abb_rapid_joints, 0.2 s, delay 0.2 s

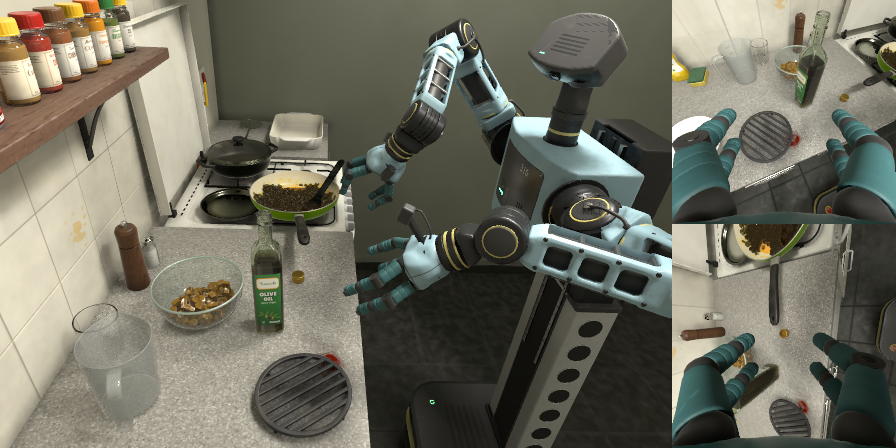R joints 144 4 -119 102 -72 74 85, 462 -14 248, 50 -24 -83, -86 -4 -50, 60, tips 19 -38 131, 19 38 131, -19 38 131, -19 -38 131. L joints 57 110 -44 134 -84 39 -78, 465 314 264, 75 -29 -59, -37 -93 -2, 100, tips 19 58 131, 19 -58 131, -19 -58 131, -19 58 131. Torso joints 711. Camera 545 878 713, -3 -85 -53, -100 1 4
T_ROB_R: MoveAbsJ [143.6,4.4,-118.7,102.5,-71.5,74.2,85.3], vmax, fine, tool0;
T_ROB_R: g_MoveTo 59.8;
T_ROB_R: Set_thumb [18.6,-38.1,131.2];
T_ROB_R: Set_index [18.6,37.9,131.4];
T_ROB_R: Set_middle [-18.6,37.8,131.4];
T_ROB_R: Set_ring [-18.6,-37.9,131.4];
T_ROB_L: MoveAbsJ [56.6,109.5,-44.4,134.5,-83.8,39.4,-77.8], vmax, fine, tool0;
T_ROB_L: g_MoveTo 99.6;
T_ROB_L: Set_thumb [18.6,57.9,131.1];
T_ROB_L: Set_index [18.6,-57.9,131.0];
T_ROB_L: Set_middle [-18.6,-57.9,131.1];
T_ROB_L: Set_ring [-18.6,57.9,131.0];
Set_torso [710.7];

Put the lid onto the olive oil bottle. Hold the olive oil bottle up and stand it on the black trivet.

T_ROB_R: MoveAbsJ [136.4,-11.7,-126.7,103.7,-94.1,69.5,68.9], vmax, fine, tool0;
T_ROB_R: g_MoveTo 59.9;
T_ROB_R: Set_thumb [18.6,-38.3,131.2];
T_ROB_R: Set_index [18.6,38.2,131.4];
T_ROB_R: Set_middle [-18.6,38.2,131.4];
T_ROB_R: Set_ring [-18.6,-38.3,131.4];
T_ROB_L: MoveAbsJ [48.7,81.9,-45.2,138.7,-137.1,55.3,-34.6], vmax, fine, tool0;
T_ROB_L: g_MoveTo 99.3;
T_ROB_L: Set_thumb [18.6,58.3,131.2];
T_ROB_L: Set_index [18.6,-58.4,131.1];
T_ROB_L: Set_middle [-18.6,-58.4,131.1];
T_ROB_L: Set_ring [-18.6,58.5,131.7];
